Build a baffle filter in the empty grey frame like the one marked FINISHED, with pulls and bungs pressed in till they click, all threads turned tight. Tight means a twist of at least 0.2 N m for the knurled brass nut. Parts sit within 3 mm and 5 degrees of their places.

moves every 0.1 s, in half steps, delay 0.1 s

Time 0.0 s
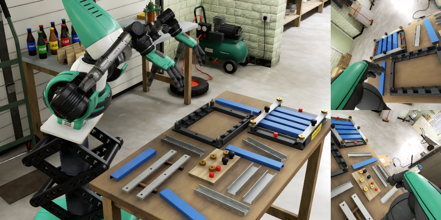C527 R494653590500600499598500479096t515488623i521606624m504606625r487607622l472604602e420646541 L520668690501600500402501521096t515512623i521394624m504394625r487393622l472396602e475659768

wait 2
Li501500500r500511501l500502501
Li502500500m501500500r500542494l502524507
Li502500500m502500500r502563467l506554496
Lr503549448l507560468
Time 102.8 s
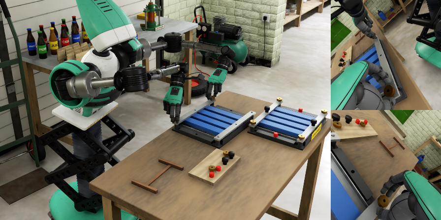C527 R507721655499600498472498404029t515525624i524569625m506569625r490542564l479539559e466657615 L552720710501600496560502580030t515476624i524431625m506430625r490460562l479461557e506675781

R500498500500494500500r500499501 L500500500502492499500
R500498500502480499500 L500500500506478499500r500500501l500500501
R498498501504454500500r500499501e484456490 L500500500507452501500
R497498499503420501500e468426483 L498500501503420501500e483500524
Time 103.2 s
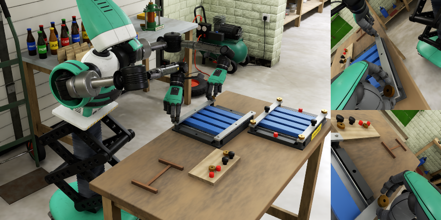C527 R507720655500600498478498402030t515524624i524569625m506569625r490541565l479539560e465656615 L552720710501600499554501584031t515476625i524431625m506430625r490460566l479461559e505675782

R497496499500398500500 L496498502500398500500
R497496499500390500500 L495496503498388496500
R497500499500394500500 L497498499498392496500
R499500498500402500500 L501498497499400498500
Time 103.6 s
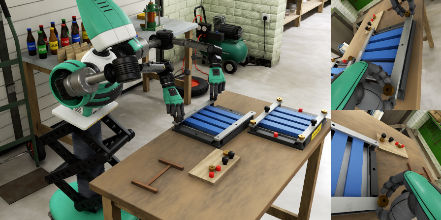C527 R506720655500600499555500416030t515524624i524569625m506569625r490540566l479539560e456645603 L552720711501600501477500597031t515476625i524431625m506430625r490460566l479461560e490674796

R501500497500406500500e449502429 L500500500499406498500
R500500500502406499500 L500500500499406498500
R497498499502406499500e438512429 L500498500499404498500
R498500496501404502500 L499498498500402500500
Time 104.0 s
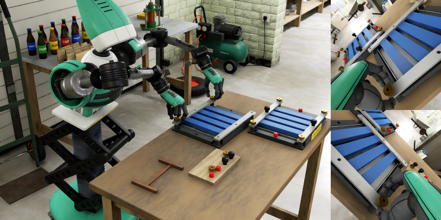C527 R506720655500600499594500465030t515524624i524569625m506569625r490540566l479539560e447645591 L552720711501600501425500566031t515476625i524431625m506430625r490460566l479461560e487674798

R501500497501402502500e443524444 L499498498500400500500e552500461
R501500497503406501500 L502500499500404500500
R503500496502416499500 L502498499502414499500
R504500498502422499500 L500502500503420501500
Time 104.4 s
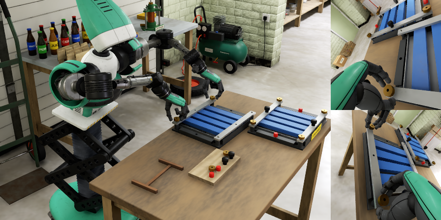C527 R506720655499600499593501536030t515524624i524569625m506569625r490540566l479539560e436650579 L552719710501600499400501499031t515476625i524431625m506430625r490460566l479461560e496674791

R504498500503424501500 L500500500501422502500
R503498501503424501500e511574487 L500500500501424502500e549498438
R500500500502424499500t500501500i500498500m500499500e522594495 L499500498503424501500t500498500i500501500m500502500
R499502498500422500500t500504500i500495500m500496500 L499500498503422501500t500494500i500504500m500505500e539478437
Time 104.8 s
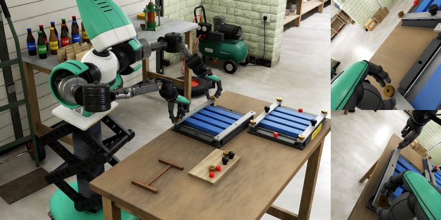C527 R506720655500600499558501581030t515524624i524569625m506569625r490540566l479539560e436661576 L552720710501600498417500444031t515476625i524431625m506430625r490460566l479461560e507675779

R500500500500422500500i500495500 L499502498501422502500i500504500e531442439
R499498503500424500500t500504500i500496500m500496500 L500498500501424502500t500496500i500504500m500505500e524432442
R498502501500440500500t500499500i500499500m499500500 L499498503501440502500t500498499i499500500m500501499e515452456
R500500500500462500500t500506499i499497499m500498499r500500499l500500499 L500498500500462500500t500491497i499503499m500504498r500500498l500500498e508470471
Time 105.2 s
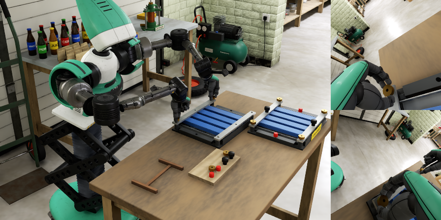C527 R506720655499600500499500600022t516528624i524563626m506565625r490540566l479539560e445673581 L552720710501600499466500406021t515471625i524435625m506435626r490460566l479461560e515664764

R500498500500492500500t501514496i499493498m500494498r500500497l500500497 L500498500500492500500t501483495i499507498m500507497r500500497l501500497e498472492
R500498500500524500500t501514496l501500497 L498498501500524500500t502480493i499509497m499509496r500500497e491474509
R500500500499564498500i499493498r500500497 L499498503500564500500m499510496r500500497l501499497
R500500500497594499500t501514496i499492498m500494498r500500497l501501497 L499498503500594500500i499509498r500500497
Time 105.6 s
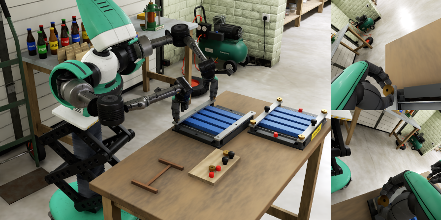C527 R506721654499600500497500600019t515530624i524563625m506564624r490540564l479539557e445673581 L552720710501600499468500405018t515468624i523436625m506436625r490460563l479461557e514659764

R500498500500598500500t501514496m499493498r500500497 L499496503500598500500t502481494i499508498r500500497l500500498
R500500500500590500500t502516495i498490497m499492497r500500497l500500498 L499498503500590500500r500500497l500500498
R500500500499586498500t503519494i498489496m499490496r500500497l500500498 L501498502500586500500
R500500500499584498500l500500498e495466503 L501498502500584500500t500481493m501508497r500499498l500499498
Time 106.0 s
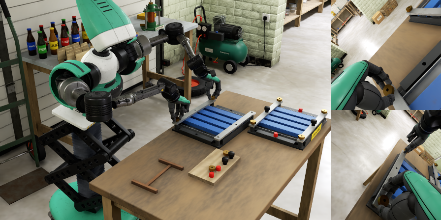C527 R506721655499600499561501580018t515530624i524562625m506564625r490540560l479540554e436665575 L552720710500600500416500446017t517468624i524437625m505437624r490460560l479460554e506663778

R500500500500584500500r500501498l500501498 L501498502499584498500
R501500497500590500500i498490497 L501498502499590498500
R501500497500600500500 L500498500500600500500r500499498l500499498
R502500499500602500500r499501499l500501499 L500498500500602500500
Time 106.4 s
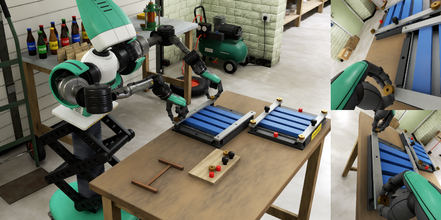C527 R506721655500600499596500527017t516531624i524562625m506563625r491541557l479541552e438659577 L552720710500600500400500508017t517468624i524436625m506437625r490459558l478459552e495670792

R502500499500600500500e566482562 L500498500499600498500
R499500498498598501500 L500498500497596499500t500482494i498509497r499498499
R499500498498596501500t501519494m500492497r500501499 L500498500498594501500
R499500498498594501500e556500572 L500498500500594500500
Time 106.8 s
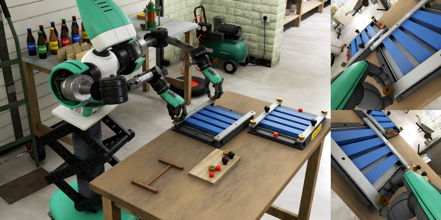C527 R507720655500600500589500454017t516530624i524562625m506563624r490542557l478542551e451656589 L552720710501600500432500573017t516468624i524436625m506436625r490458556l478458551e487674798

R499500498498596501500e548492574 L500498500500598500500
R499500498498602501500t501516495i498492497m500493497r500501499e538468582 L500498500500604500500e551472460
R499500498500606500500e526446588 L500498500500608500500
R499498498499608498500t501514496i499493498m500494498r500501500 L500498500500608500500t500484495i499507498m500508497
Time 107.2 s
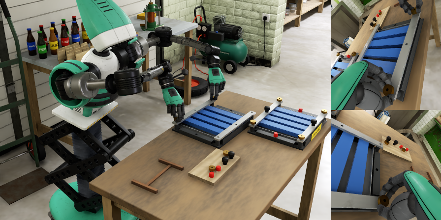C527 R507720655500600499526500403017t516530624i524562625m506563624r490543556l478542551e462650611 L552720711501600501508499600017t516468624i524436625m506436625r490457555l478458551e498668789

R497498499500584500500t500506498i500497499m500497499r500500501e524540528 L499498498498586501500t500493498i499503499m500503499
R497500499501552502500t501500500i500501500m500501500r500499500 L499498498498554501500t500501500i499500500m500501500
R497500499500524500500t500499500e507526501 L497498499500526500500t500501500i500499500m500499500
Rt501499500i500502500m500502500 Lt499501500i500499500m500498500
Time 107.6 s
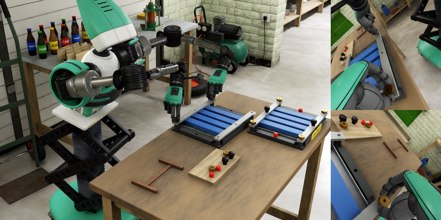C527 R507720655499600499475499403019t515529624i524562625m506564625r490543556l478542551e465656615 L553720710501600499557500582019t517469624i523435625m506436625r490457555l478458551e505667781

R500498500500502500500t500498500i500502500m500502500 Lt499501500i500498500m500497500
Rt500497500i500504500m500504500 Lt499503500i500497500m500497500
R500500500m500502500 Li500499500
R498500501500498500500i500504500m500502500r500500503l500499501 Lt500503500i500499500r500501501l500501501
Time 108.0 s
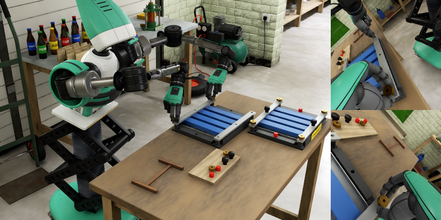C527 R507720655499600499471499404025t516526624i524565625m506567625r490542556l478542551e466657615 L552720710501600499560500580024t516472624i523433625m506432625r490457555l478458551e506666780

R498500501502488499500r500499504l500498505 L500498500502490499500t500502500i500499500r500501502
R500498500502472499500r500498507l500499504e492478493 L500498500502474499500r500502506l500501504
R500498500501442497500l500499503e480442492 L498500501500442500500t500501500i500499500r500501504
R498498501499412498500t500499500m500501500r500500504l501498503 L498500501500410500500m500499500r500503504l501501506
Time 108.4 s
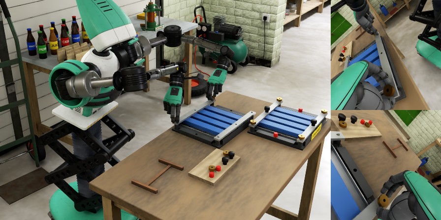C527 R507721655500600500481500402029t515525624i524569625m506569625r490541560l478540555e465655614 L552720710501600500552499585028t515475624i523432625m506431625r490458558l478459552e504667782

R496498500498396501500r500500502l501499503e461450455 L496498502499396498500r500501505
R497498499500394500500r500500502e459474438 L497496499499394498500l501501504
R499498498500400500500r500500502l500500501 L499498498499398498500r500499503
R499500498500404500500l500500501 L501498497499404498500
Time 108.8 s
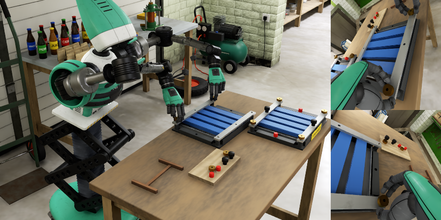C527 R507720655500600499551499414030t515524624i524569625m506569625r490540565l479539558e458645605 L552720711501600501483499598029t515475624i523431625m506430625r490460565l479461559e492671794

R499500498500406500500l500500501e447500429 L500498500499406498500
R497500499500406500500 L498500501499406498500
R499498498500406500500e440512432 L499498498499404498500
R499502498501404502500 L499500498500402500500
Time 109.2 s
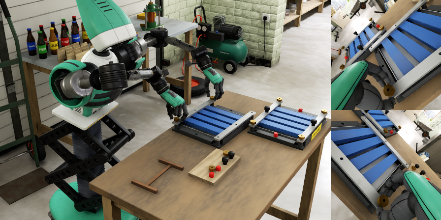C527 R506720655500600499597500477030t515524624i524569625m506569625r490540566l479539559e444647587 L552720711501600500417501556029t515475624i523431625m506430625r490460566l479461559e488673797

R501500497503402501500e444522448 L502500499500400500500e553468459
R501500497503408501500 L502500499502406499500
R503498496502420499500 L500496500502416499500e560460442
R504500498502424499500 L500502500503422501500
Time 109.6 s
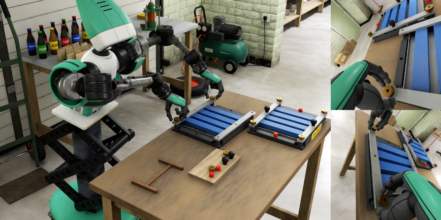C527 R506721655500600499589501546030t515524624i524569625m506569625r490540566l479539559e435651578 L552720710501600499401501489029t515475624i523431625m506430625r490460566l479461559e499666788

R503498501502424499500e503556485 L501500502503422501500
R502500499503424501500e513586486 L500500500501422502500e546472433
R499502498501422502500t500502500i500498500m500498500e526600498 L500500500501420502500t500498500i500502500m500503500
R499500498500410500500t500504500i500496500m500496500 L502498499503410501500t500496500i500504500m500505500
